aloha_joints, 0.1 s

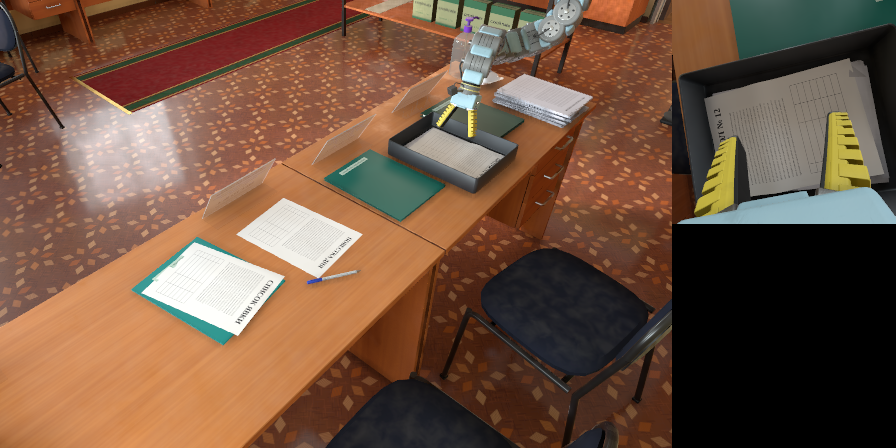R joints -11 9 28 25 53 -33 15, 722 -61 853, 40 2 -92, 5 -100 0, 88. Torso joints 224. Base. Camera 2056 629 1712, -56 -51 -65, -67 74 -1
[-0.183, 0.159, 0.481, 0.436, 0.930, -0.583, 0.259, 0.96, 0.224, 0.000, 0.000, 0.000]

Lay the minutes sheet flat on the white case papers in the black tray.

[-0.181, 0.161, 0.481, 0.437, 0.931, -0.585, 0.260, 0.95, 0.224, 0.000, 0.000, 0.000]
